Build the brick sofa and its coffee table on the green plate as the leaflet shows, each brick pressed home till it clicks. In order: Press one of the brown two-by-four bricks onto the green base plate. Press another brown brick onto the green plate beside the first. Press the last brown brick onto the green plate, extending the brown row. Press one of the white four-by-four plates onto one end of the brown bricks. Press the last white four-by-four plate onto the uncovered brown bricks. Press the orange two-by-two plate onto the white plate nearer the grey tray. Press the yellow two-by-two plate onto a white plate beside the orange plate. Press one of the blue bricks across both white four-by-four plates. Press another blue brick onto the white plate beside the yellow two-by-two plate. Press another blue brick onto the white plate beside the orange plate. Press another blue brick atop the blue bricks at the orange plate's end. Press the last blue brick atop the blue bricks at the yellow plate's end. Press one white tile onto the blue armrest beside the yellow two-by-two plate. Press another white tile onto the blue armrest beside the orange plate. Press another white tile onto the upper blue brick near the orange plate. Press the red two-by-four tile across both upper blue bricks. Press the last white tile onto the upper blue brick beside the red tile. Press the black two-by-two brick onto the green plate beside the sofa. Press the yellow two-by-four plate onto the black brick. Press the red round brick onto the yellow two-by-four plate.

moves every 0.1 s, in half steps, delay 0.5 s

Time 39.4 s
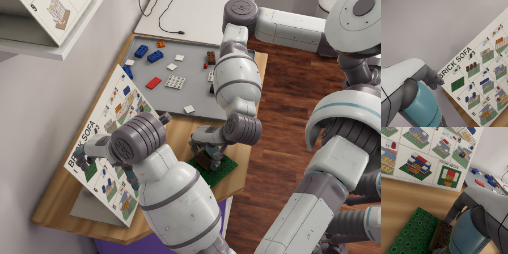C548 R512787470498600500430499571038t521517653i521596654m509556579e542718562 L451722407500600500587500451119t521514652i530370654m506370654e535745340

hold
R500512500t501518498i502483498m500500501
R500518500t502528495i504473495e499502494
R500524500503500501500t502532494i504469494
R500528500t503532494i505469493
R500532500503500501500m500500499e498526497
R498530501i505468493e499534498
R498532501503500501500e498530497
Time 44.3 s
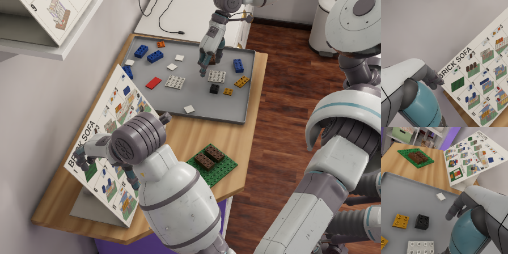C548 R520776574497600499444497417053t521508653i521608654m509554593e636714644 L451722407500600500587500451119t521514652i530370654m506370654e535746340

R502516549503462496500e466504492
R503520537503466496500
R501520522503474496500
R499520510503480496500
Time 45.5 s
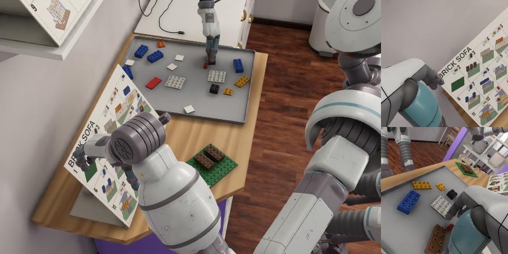C548 R523782605500600499504499400053t521508653i521608654m509554593e626721642 L451723407501600500587500451119t521514652i530370654m506370654e535745340

R498538501
R498518501t500506500i500494500
Ri500495500
Rt500504500i500495500
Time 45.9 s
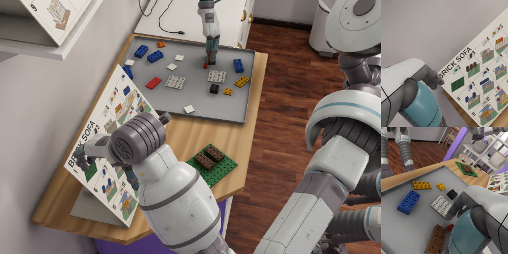C548 R523782604500600500504500400053t521508653i521608654m509554593e626721642 L451723407500600500587500451119t521514652i530370654m506370654e535745340

Rt500504500i500495500
Rt501500500i500499500
Rt501504500i501496500m500500499
Rt501507500i501493500m500500496
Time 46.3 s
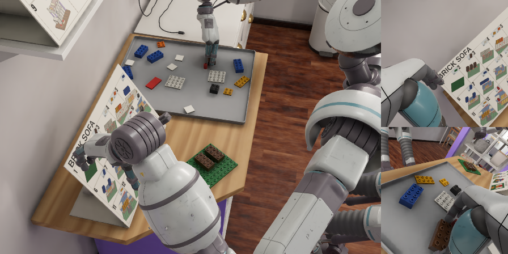C548 R522788605500600500505500400042t521515653i521601654m509554593e625724642 L451723407501600500587500451119t521514652i530370654m506370654e535745340

R500496500t500510499i501491499
R500490500m500500496e503488501
R500480500t500510499i501490499m500500496
R500472500m500500496
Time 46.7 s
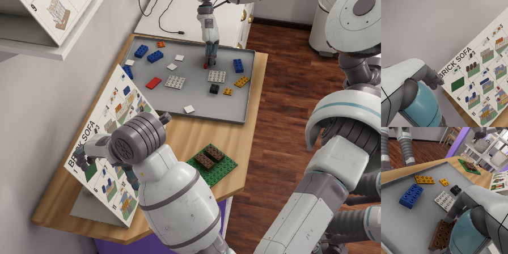C548 R522788605500600500505500400039t521516653i521598654m509554593e625724642 L451723407500600500587500451119t521514652i530370654m506370654e535745340

R500468500m500500496
R500468500
R500474500m500500496
R500482500
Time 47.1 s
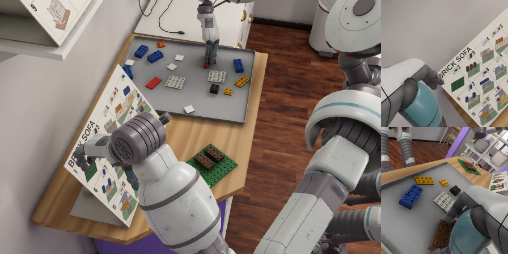C548 R522787605500600500505500400037t521518653i521597654m509554588e625723642 L451723407500600500587500451119t521514652i530370654m506370654e535745340

R500492500m500500496
hold
Rm500501498
hold
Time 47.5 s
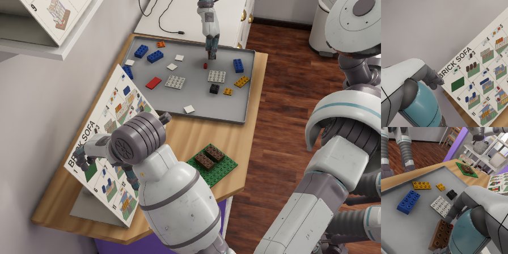C548 R522780605500600500505500400037t521518653i521597654m509554584e625721642 L451722407500600500587500451119t521514652i530370654m506370654e535745340

hold
R499498494500508500500
R498494485500520500500e514492504
R498494471500530500500e526488506
R496494456500536500500e529490507
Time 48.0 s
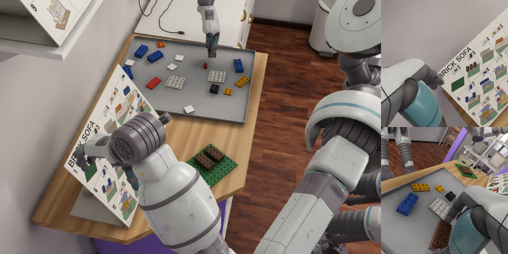C548 R522779605500600500505500400037t521518653i521597654m509555579e626720642 L451723407500600500587500451119t521514652i530370654m506370654e535745340

R494496441500538500500e526492506
R492498429500540500500e521488504
R489498415498540501500
R489498403498540501500
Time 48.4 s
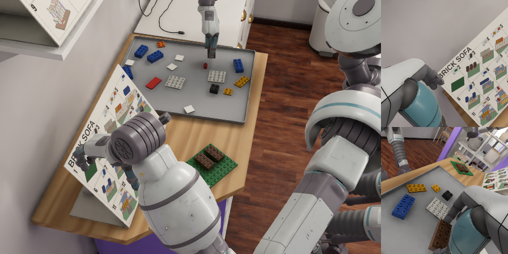C548 R522778603500600500496500400038t521518653i521597654m509555579e627720643 L451723407501600500587500451119t521514652i530370654m506370654e535745340

R488498397499540503500e494478497
R489498394499540503500e485470494 Le503496496
R488498392499540503500e477466492
R489500391498540501500e465462487
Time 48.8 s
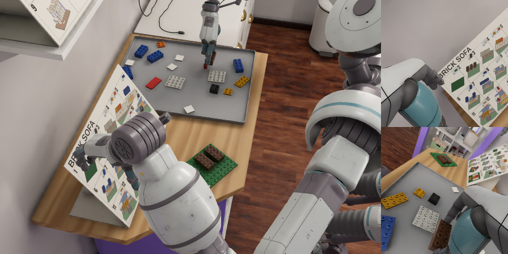C548 R520778590501600501469501405038t521518653i521597654m509555579e631717643 L451722407500600500587500451119t521514652i530370654m506370654e535745340

R487496391499540503500e452454481
R488500392499540503500e441452473
R487500391499540503500e431454468
R488500390498540501500e425460464
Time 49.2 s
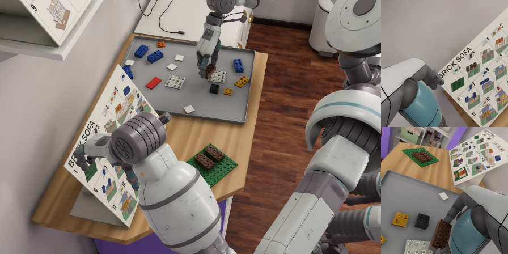C548 R518778569501600500443501418038t521518653i521597654m509555579e629712643 L451723407500600500587499451119t521514652i530370654m506370654e535745340

R489500391498538501500
R488500392499538503500
R488500392499540503500
R487500391501540502500e393492432
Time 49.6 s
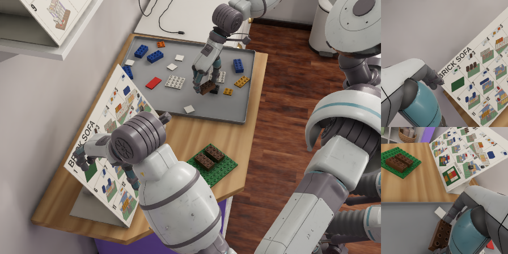C548 R515778547501600500422501438038t521518653i521597654m509555579e619703639 L451722407500600500587499451119t521514652i530370654m506370654e535745339

R487500391501540502500e388494419
R487500391501540502500e387494405
R487502391501540502500e388498395
R488502392501540502500e392498382
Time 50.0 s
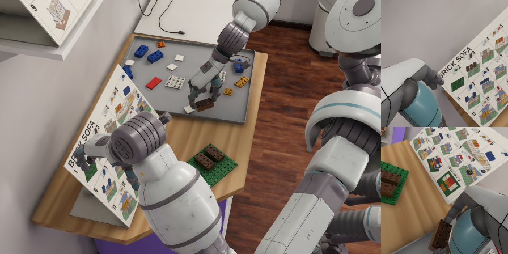C548 R512778524501600499408500462038t521518653i521597654m509555579e601698630 L451722407501600500587499451119t521514652i530370654m506370654e535745339

R488498392501540502500e401494377
R489500394501540502500e410496372
R490500400503540501500e420496370
R490502409503540501500t502510499e431506374
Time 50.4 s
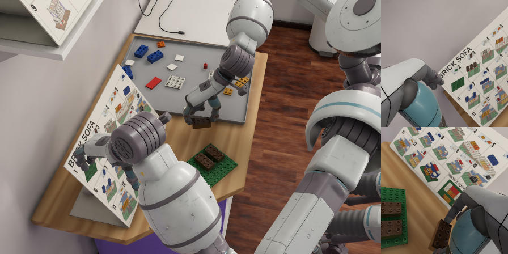C548 R509778502501600498401500490038t521518653i521597654m509555579e579697614 L451723407501600500587499451119t521514652i530370654m506370654e535745339

R491504418501540502500e440542389
R493510430501540502500e447584410
R495520450500538500500e459596422
R495526466502538499500e471568436
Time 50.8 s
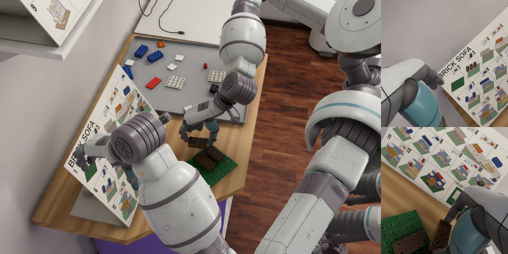C548 R506778481500600498402500519038t521518653i521597654m509555579e558697590 L451722407501600500587499451119t521514652i530370654m506370654e535745339

R496526481503538501500
R500522491501534502500
R501518497501526502500
R501512502502518499500
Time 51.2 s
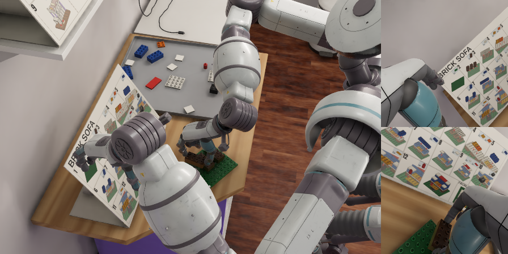C548 R505780465499600498411500546038t522518653i521597654m509555579e546705568 L451722407501600500587499451119t521514652i530370654m506370654e535745339

R500506500502510499500
R500504500
hold
hold
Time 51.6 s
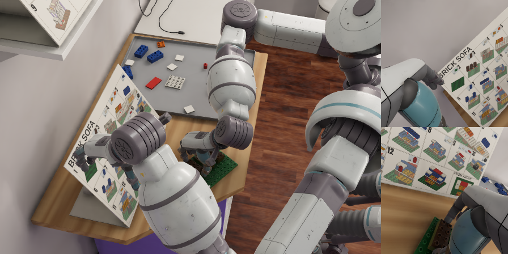C548 R504785461498600499426500567038t522518653i521597654m509555579e541716556 L451723407500600500587500451119t521514652i530370654m506370654e535745339

hold
R499502503501498502500t499510499
R499502503501496502500
R499502503
